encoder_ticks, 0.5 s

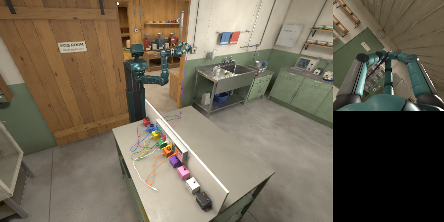R joints -22 94 93 28 -90 55, 588 249 1686, 85 23 48, 3 -92 40, 8, tips 0 -14 153, 7 4 150, -13 7 152. Torso joints 644. Base. Camera 1648 -585 1943, -71 43 -56, 50 86 3
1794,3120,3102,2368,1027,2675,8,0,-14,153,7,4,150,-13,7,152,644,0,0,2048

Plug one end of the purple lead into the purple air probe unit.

1760,3128,3150,2568,1059,2717,0,0,-10,151,8,4,150,-9,3,150,644,0,0,2048
